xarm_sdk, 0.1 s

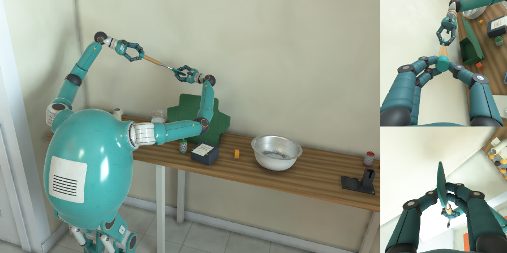R 660 -184 414, 37 93 0, -56 23 -79, 4, tips 0 -11 146, 12 10 146, -12 11 145. L 554 13 517, 44 -79 -43, -68 2 -74, 11, tips 0 15 144, 12 -17 147, -12 -9 145. Base. Camera -1167 -846 1027, 85 27 -45, 32 -95 3
right.set_servo_cartesian([659.8, -183.8, 414.5, -90.0, 37.4, -21.9])
right.set_gripper_position(25)
right.move_thumb(0.0, -10.6, 145.8)
right.move_index(11.5, 9.7, 146.1)
right.move_middle(-11.5, 10.7, 145.4)
left.set_servo_cartesian([554.1, 12.7, 516.9, -120.2, -31.7, -133.7])
left.set_gripper_position(76)
left.move_thumb(0.0, 15.0, 144.3)
left.move_index(11.5, -17.5, 146.5)
left.move_middle(-11.5, -9.2, 144.8)
base.move(0.0, 0.0, 0.0)

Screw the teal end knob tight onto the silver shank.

right.set_servo_cartesian([659.8, -184.5, 415.0, -89.8, 37.6, -21.8])
right.set_gripper_position(0)
right.move_thumb(0.0, 19.5, 127.1)
right.move_index(11.5, -9.8, 136.6)
right.move_middle(-11.5, -22.4, 123.2)
left.set_servo_cartesian([553.4, 13.3, 517.1, -123.1, -37.1, -129.0])
left.set_gripper_position(38)
left.move_thumb(0.0, 16.0, 144.3)
left.move_index(11.5, -18.5, 146.5)
left.move_middle(-11.5, -10.2, 144.8)
base.move(-0.1, -0.1, 0.0)
